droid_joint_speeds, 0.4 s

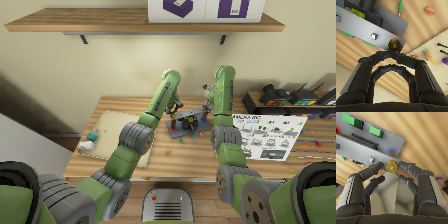R joints 8 24 41 52 110 159 151, 604 -276 1017, -1 -1 -100, 65 -76 0, 32, tips 19 -25 147, 18 23 147, -18 25 147, -18 -25 147. L joints -24 20 66 19 50 -132 23, 572 -19 1017, 0 -2 -100, -65 76 -1, 0, tips 17 2 140, 18 -4 142, -18 -4 141, -18 5 142. Torso joints 771. Base. Head 0 52. Camera 112 1 1610, 61 0 -79, 0 -100 0

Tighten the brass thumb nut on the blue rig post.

[0.00, 0.02, -0.02, 0.00, 0.01, -0.01, 0.01, 0.72, 0.000, 0.000, 0.000, 0.000, 0.002, -0.002, 0.000, 0.000, 0.000, 0.000, 0.000, 0.000, 0.01, 0.03, -0.03, 0.00, -0.01, 0.01, -0.01, 1.00, 0.002, 0.025, 0.023, 0.000, -0.028, 0.032, 0.000, -0.034, 0.035, 0.000, 0.032, 0.037, 0.000, 0.000, 0.000, -0.002, 0.00, 0.00]
